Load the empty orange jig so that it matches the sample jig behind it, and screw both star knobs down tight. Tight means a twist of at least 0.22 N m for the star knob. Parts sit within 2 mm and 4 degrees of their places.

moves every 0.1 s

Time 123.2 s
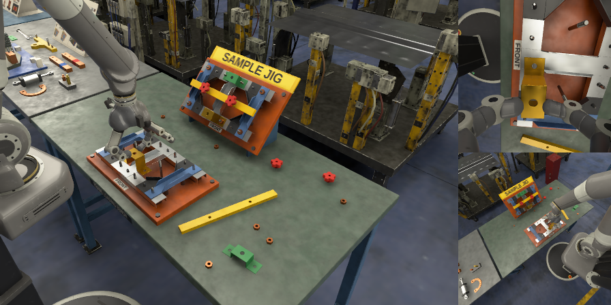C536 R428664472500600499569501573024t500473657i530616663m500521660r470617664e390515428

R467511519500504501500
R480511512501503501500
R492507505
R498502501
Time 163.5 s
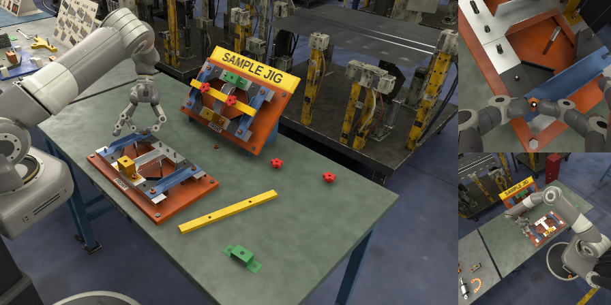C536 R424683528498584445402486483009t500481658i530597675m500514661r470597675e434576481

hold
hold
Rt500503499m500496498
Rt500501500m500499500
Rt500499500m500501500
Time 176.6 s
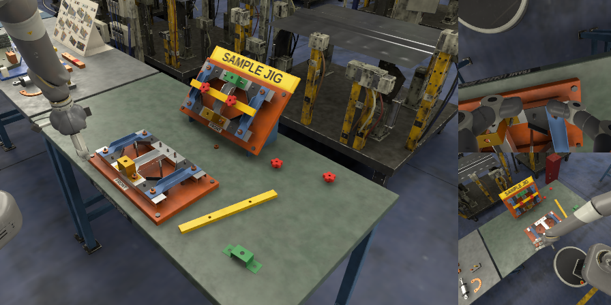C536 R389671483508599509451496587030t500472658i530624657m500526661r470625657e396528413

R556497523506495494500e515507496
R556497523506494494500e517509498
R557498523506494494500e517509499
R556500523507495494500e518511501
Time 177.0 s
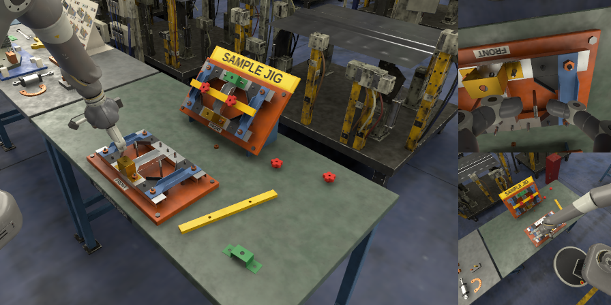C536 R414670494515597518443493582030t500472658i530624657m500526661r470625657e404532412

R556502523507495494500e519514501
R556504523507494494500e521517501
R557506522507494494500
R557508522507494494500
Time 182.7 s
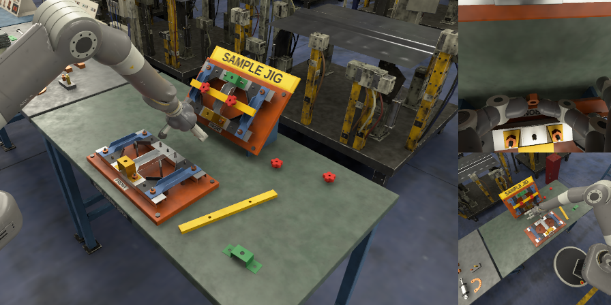C536 R472682527533582547432486572012t500479658i530595676m500514661r470595676e421557429

R495495497500506500500i500502499r500502499
R490489493500512500500r500502499
R485486492499521500500m500493497
R482486491499529500500t500505497i500499500m500492496r500499500
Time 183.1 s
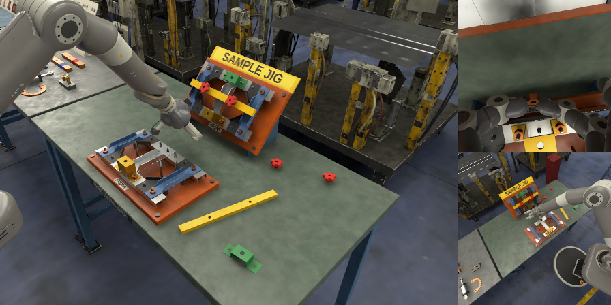C536 R468679525541582540447485584012t500479658i530597675m500514661r470597675e412551433

R480487490499534499500t500506497m500491495e470489519
R480488490499537499500m500490494
R480490491499538500500t500507496m500489494
R481492492499538500500t500508496i500499501m500488493r500499501
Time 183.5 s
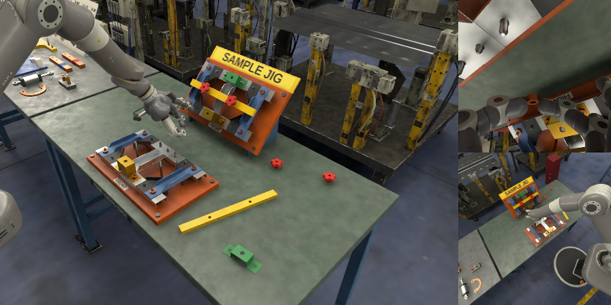C536 R460673520556582514497485599012t500479658i530595676m500514661r470595676e401549441

R481493491499538500500
R482493491499538500500
R483493491499538501500
R483494491499538501500e495523520
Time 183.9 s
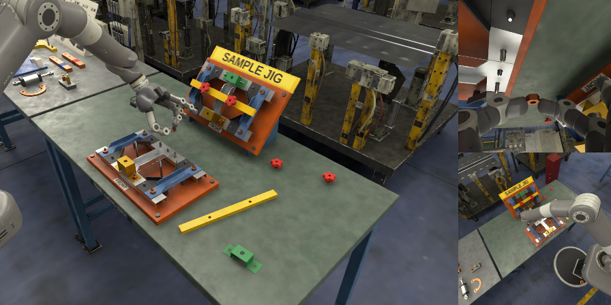C536 R453670515554582482551485585012t500479658i530595676m500514661r470594676e394554450

R484495490498538500500e498526519
R484496490498538501500
R484497490499537501500
R485497489499537501500
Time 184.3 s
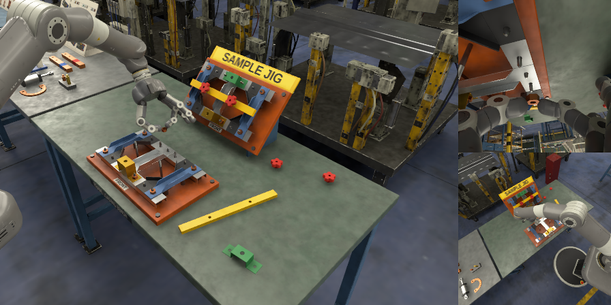C536 R446667510536582456589485544012t500479658i530594676m500514661r470594677e394565457

R485497489499538501500
R486497489500538501500
R486498489500537501500
R486497487499538501500
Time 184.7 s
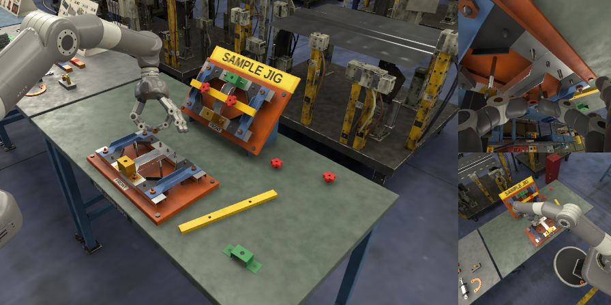C536 R439666505506583444598486489012t500479658i530594676m500514661r470594677e397572460

R486498487499538501500e519506491
R486499487500538501500
R486498487500537501500
R485498486500538501500
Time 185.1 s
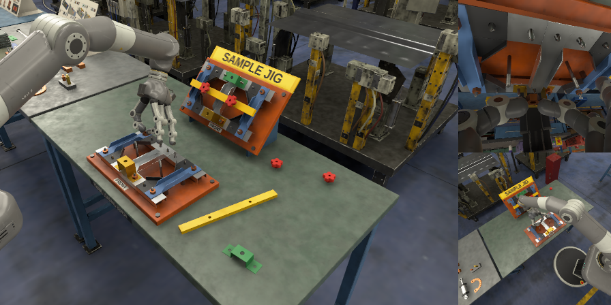C536 R432665500475582449577485438012t500479658i530594676m500514661r470594677e404571455

R485500486501538501500
R485501485501538501500
R485502485501538501500
R484503486501537501500
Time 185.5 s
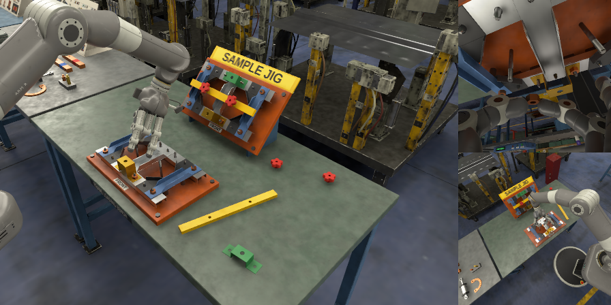C536 R425665494451583471532486406012t500479658i530594677m500514661r470594677e408559444

R484504486501537501500e501467469
R484505485501538500500
R484507484501538500500
R484510485501537500500
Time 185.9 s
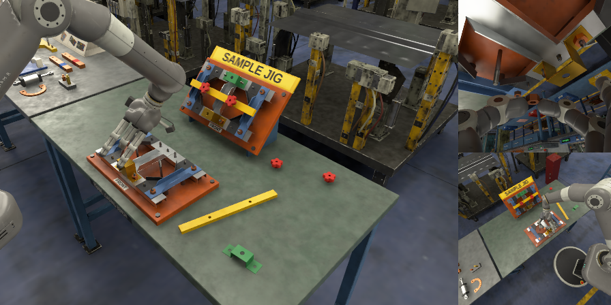C536 R418668488443582502476486404012t500479658i530594677m500514661r470594677e407545432

R485513487501534500500
R488515488501529500500
R491517491500520500500
R495517495500512500500
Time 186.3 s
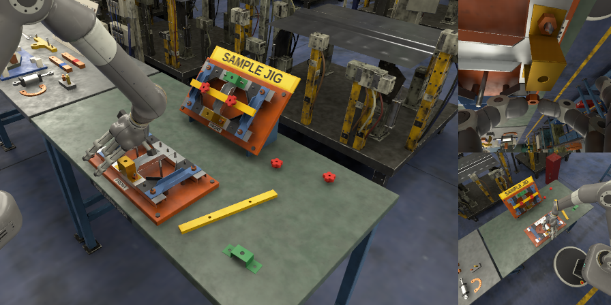C536 R412675484449582526439487422012t500479658i530594677m500514661r470594677e404538426

R498511498
hold
Rt500507496m500490495
Rt500505497m500493496
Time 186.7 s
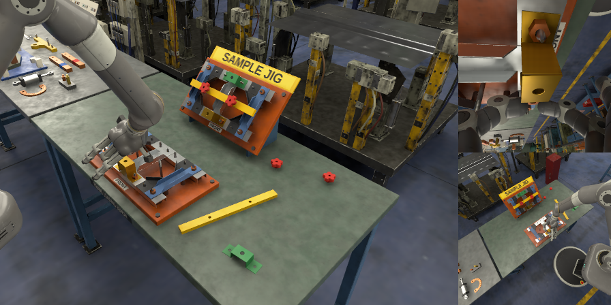C536 R412677483451582529435487425012t500479658i530594677m500514661r470594677e405539426

R500501500t500504497i500501500m500494497r500501499
R500504500501500499500i500502499r500502499
R500508500502499499500
R500510500t500504498i500502499r500502499
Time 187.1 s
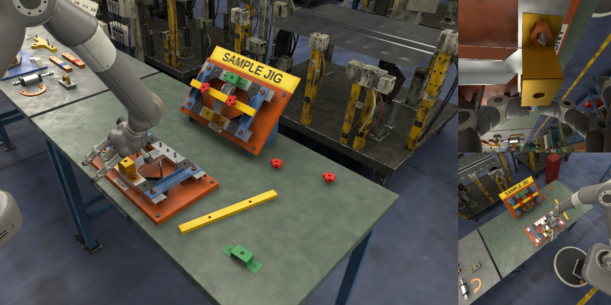C536 R412679483451582529436489424012t500479658i530596676m500514661r470596676e406540426

R500511500
R500511500
R500511500500500499500
R499509500t500504498i500499500m500492496
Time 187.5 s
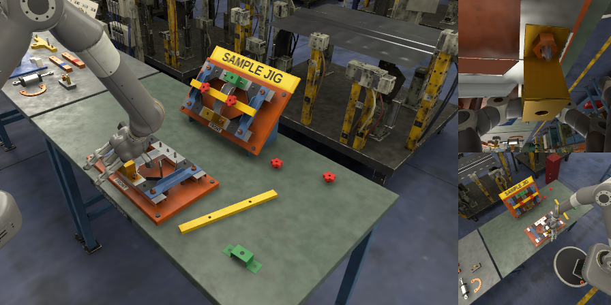C536 R412683483452582529436489424012t500479657i530597675m500515661r470597675e408542428

Rt500505498m500491496r500499501
Rt500506497i500498501m500490495
Rm500489494r500498501
R499500501t500505498m500491496
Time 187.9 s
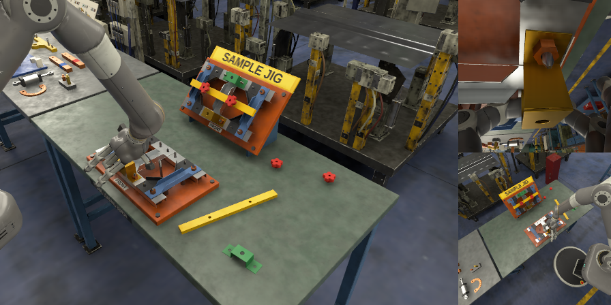C536 R412684483452582529436489424012t500479657i530596676m500515661r470596676e408543428

Rt500502499i500500499m500497499r500500499
Rt500499500i500501499m500501500r500502499
Rt500497500m500502500
Rt500496500i500501500m500504500r500501500
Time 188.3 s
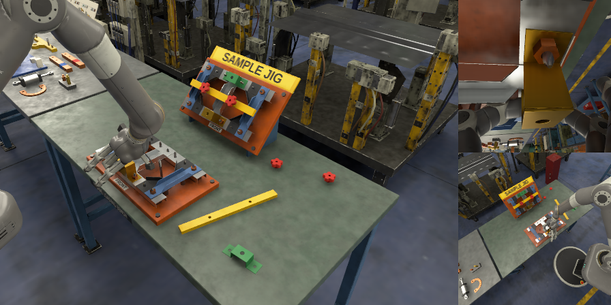C536 R412684483452582529436489424013t500479657i530596675m500515661r470597675e408543428

Rt500495500m500505500
Rt500498500i500513493m500506499r500513493
Ri500517490r500517490
Ri500516490r500516490
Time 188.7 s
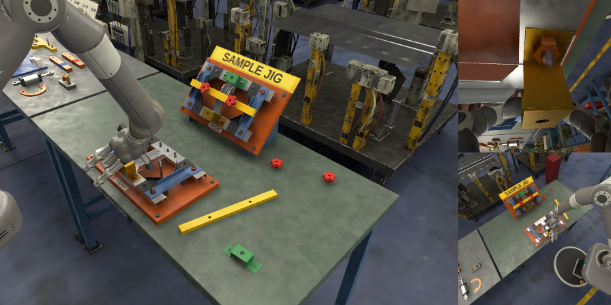C536 R412685483452582529436489424023t500475657i530606670m500521660r470607670e408543428

Ri500514490m500501500r500515489
R500498500i500511492r500512491
R500487500i500508494
R500475500i500505496e489485489
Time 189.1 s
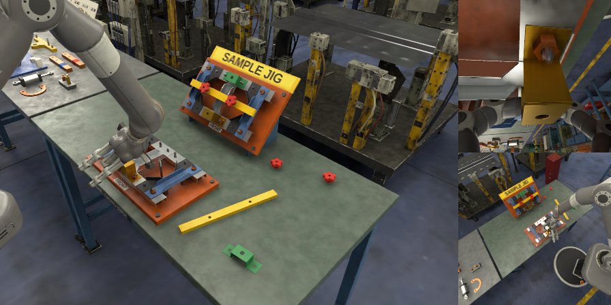C536 R412682483452582529436489424024t500475657i530621660m500522660r470624658e407541427

R502472498498500498500r500501499e485483488
R506476495496500496500t500497500i500502498m500503500e483484493
R511484492494499494500
R516491487491498491500m500503500r500502498
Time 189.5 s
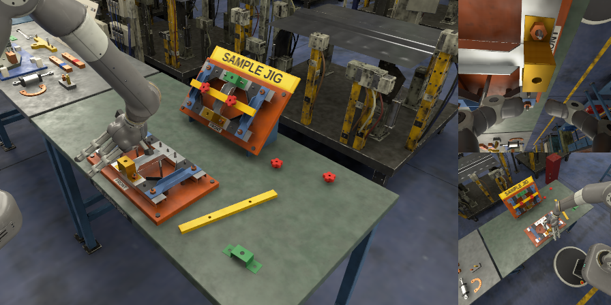C536 R415672481457587525435489425027t500473657i530624657m500524660r470623659e400534423

R521495482489498488500
R523499479488499487500
R520505478488499487500
R516510480489499489500
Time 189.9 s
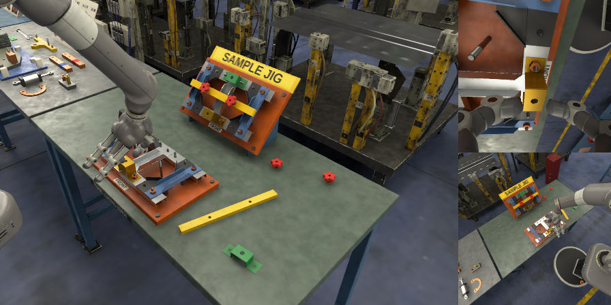C536 R424672472473596510435489425030t500472657i530624657m500526660r470623659e392531425

R511514486492499492500
R506516492495499494500
R502511496
hold
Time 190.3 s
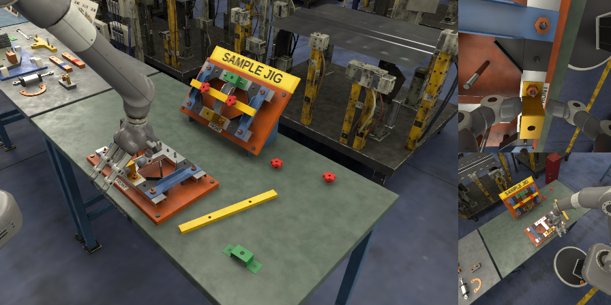C536 R428677468481598502435489425030t500472657i530625657m500526660r470623659e390533429

hold
hold
R500507500
R499513500499500500500
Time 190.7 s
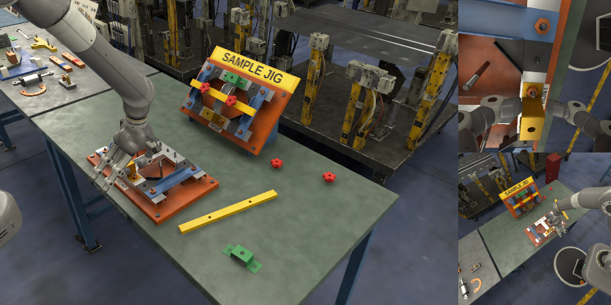C536 R428678468482598502435489425030t500472657i530625657m500526660r470623659e391533430

R499513500
R498510500
R498509499
R498508499
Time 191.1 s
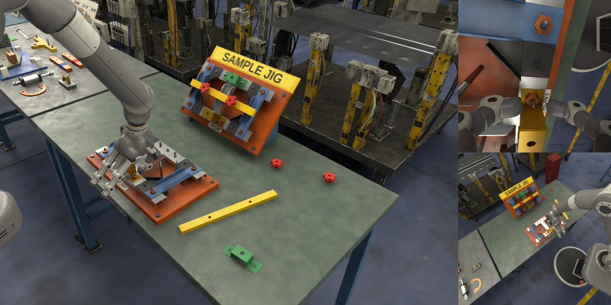C536 R427684468482598501435489425030t500472657i530625657m500526660r470623659e392536432

R499505500
hold
hold
Rt500505500m500496500r500502498
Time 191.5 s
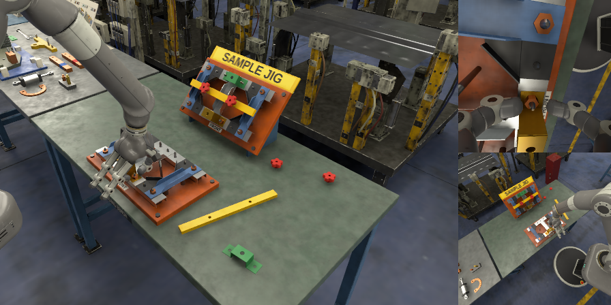C536 R427685468482598501435489425030t500472657i530625657m500526660r470623659e393537433

Rt500506500m500495500
Rm500495500
Rm500495500
Rt500502500m500495500
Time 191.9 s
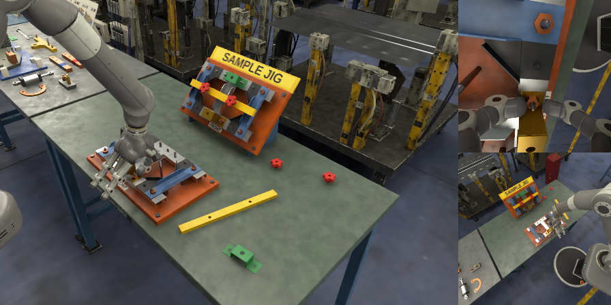C536 R427685468482598501435489425019t500478657i530625657m500520660r470622659e393537433

Rt500497500m500495500
R500500500m500495500
Rm500495500
Rm500495500
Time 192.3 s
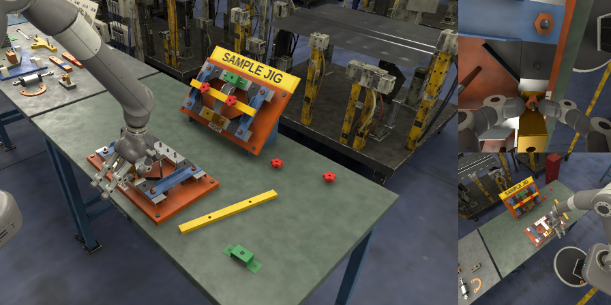C536 R427685468482598501435489425016t500475658i530625657m500514660r470622659e393537433

Rm500495500
Rt500503499i500499501m500498498r500502498
Rt500505499i500496504m500496497r500499500
Ri500495505r500498502
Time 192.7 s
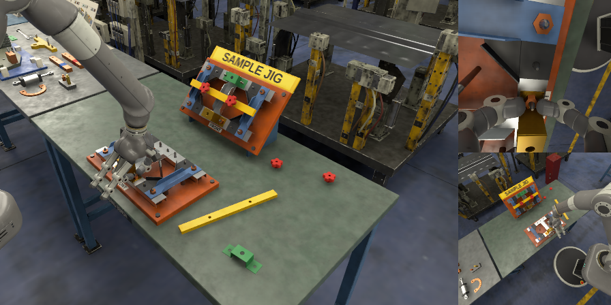C536 R427685468482598501435489425013t500477657i530624658m500513660r470621661e393537433

Rt500504499i500493506m500495498r500498501
Rt500504499m500494497r500499500
Ri500496503m500493497r500499501
R500500500500501500500t500505498i500495504m500492496r500501500
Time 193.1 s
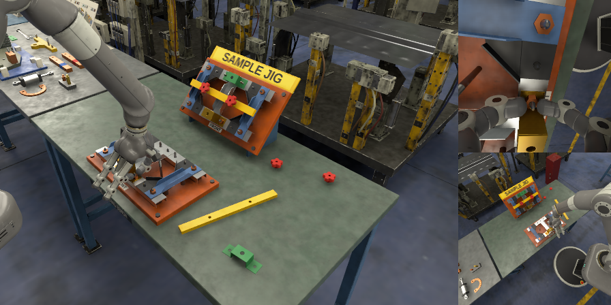C536 R427685468482598501435489425012t500478657i530616664m500513660r470614666e393537433

R500501500500504500500i500494504m500491496r500501499
R500501500500506500500t500506498i500494504m500490495r500499501
Ri500496503m500489495r500495503
Rt500507497i500494504m500488494r500494504
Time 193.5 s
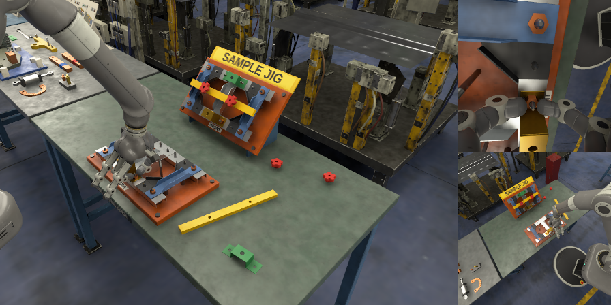C536 R427685468482598502430489429012t500478658i530610668m500513660r470613667e392536433

Rr500494504
Rt500508497i500496502m500487493r500493504
Rt500506498m500490495r500495503
Rt500502499i500501499m500496498r500501499
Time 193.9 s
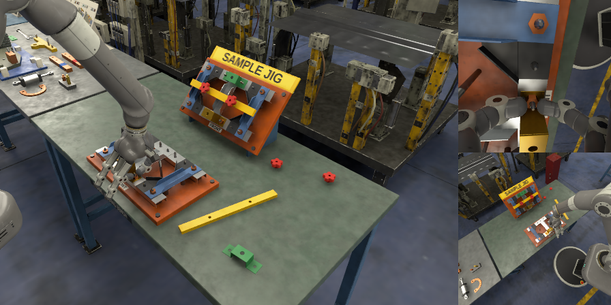C536 R427685468482598502430489429012t500478658i530605672m500513660r470605672e392536433

Rt500499500i500502499m500501500r500505497
Rt500497500i500502499m500502500
Rt500496500m500504500
Rt500495500m500505500
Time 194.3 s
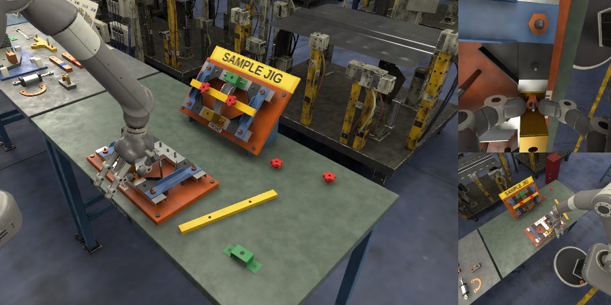C536 R427685468482598502430489429016t500476658i530607671m500515660r470609669e392536433

Rt500498500i500509494m500507500r500508495
Rt500501500i500513491r500511492
Ri500513490r500511491
Ri500509493r500508493
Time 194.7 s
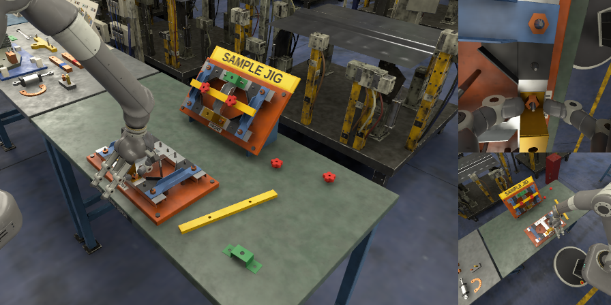C536 R427685468482598502430489429024t500475658i530619662m500522660r470619662e392536433

R500498500i500505496
R500488500i500505496r500503497
R501479499
R506476497500497500500r500501499e495489487
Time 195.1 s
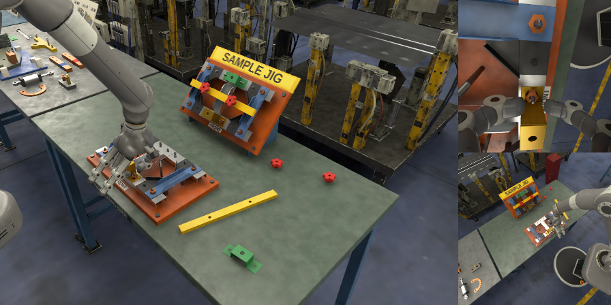C536 R427680468482598502430489429024t500475658i530624658m500522660r470624658e390534431

R514478493499493500500e500493487
R528483488498487499500
R540489483498480499500t500496500m500504500
R550497481498475499500t500491501m500509500
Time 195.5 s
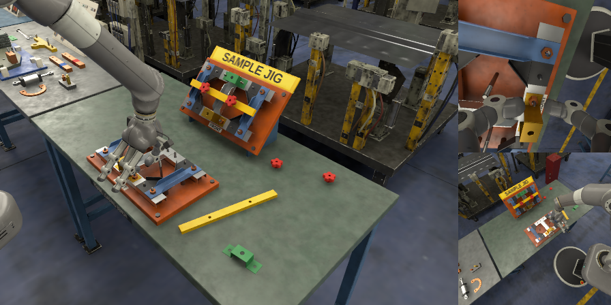C536 R438672463484599497446489417025t500475658i530625657m500523660r470624657e393533427

R555503481498473498500
R557508483497473497500t500494500
R556511484498473496500
R556513485499473496500e530521498
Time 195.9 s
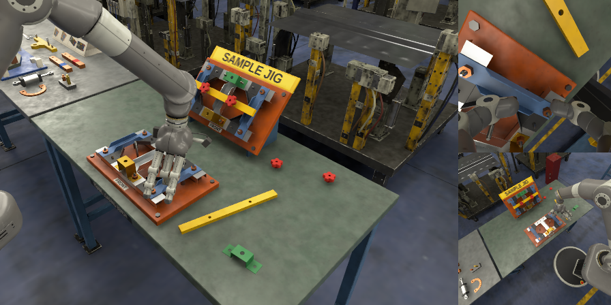C536 R463675455490599488484487402041t500467658i530625657m500531660r470624657e405541428

R556514484499473496500e530521495
R556516483499473496500
R554518484500474496500
R550521485501476496500
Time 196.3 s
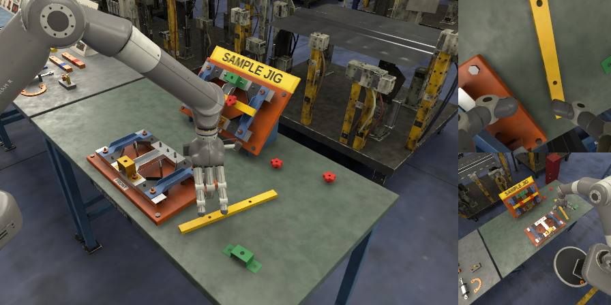C536 R488682448499599485524485404041t500466658i530625657m500531660r470624657e419552426

R545523486501478496500
R532523491501484497500
R518520496501491497500
R507511498501496498500
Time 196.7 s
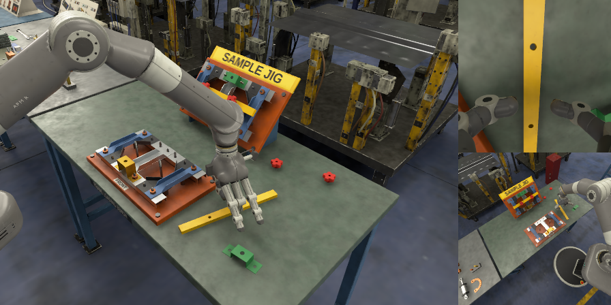C536 R503692444506599486547485413041t500466658i530625657m500531660r470624657e428561424

R501503500
hold
hold
R500506501
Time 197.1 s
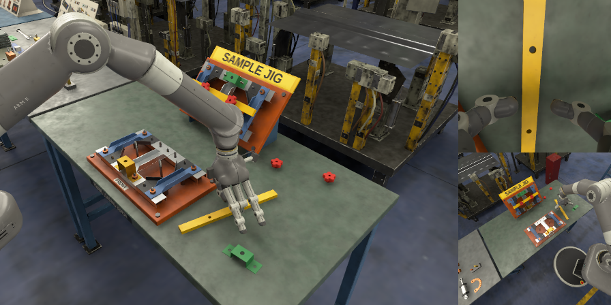C536 R503692444507599487547485413041t500466658i530625657m500531660r470624657e428561423

R500512501
R500514501
R500511501500500499500
R500507500
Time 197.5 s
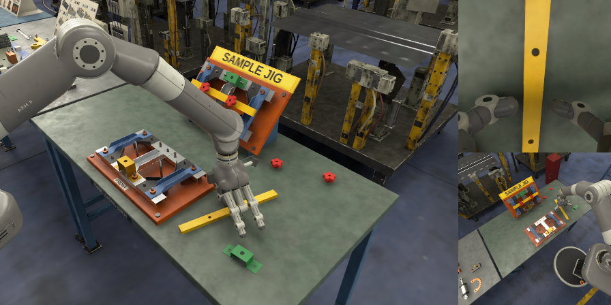C536 R504698445507599487547485413041t500466658i530625657m500531660r470624657e429565425

R499505500
hold
hold
Rt500505501m500495500
Rt500506501
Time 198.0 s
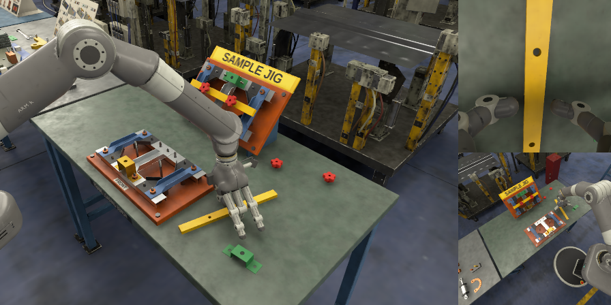C536 R503698445508599487547485413039t500468657i530625657m500530660r470624657e430565425

R500502499m500495500
Rm500495500
Rt500502501m500495500
Rm500495500
